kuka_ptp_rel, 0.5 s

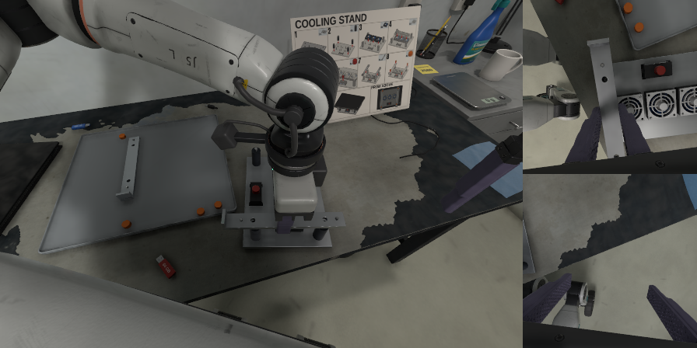R joints -26 132 28 116 -57 71 -140, 392 -295 168, 0 0 -100, 0 -100 0, 128. L joints 109 19 -103 116 -77 76 19, 336 28 95, 0 0 -100, 96 26 0, 29. Torso joints 205. Base. Head 15 52. Camera 143 19 468, 60 16 -78, 25 -97 0

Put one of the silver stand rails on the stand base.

L: PTP_REL {A1 -1.17, A2 -0.39, A3 -0.92, A4 -0.47, A5 -1.41, A6 -0.76, A7 -0.48}
L: GRIP(0.0)
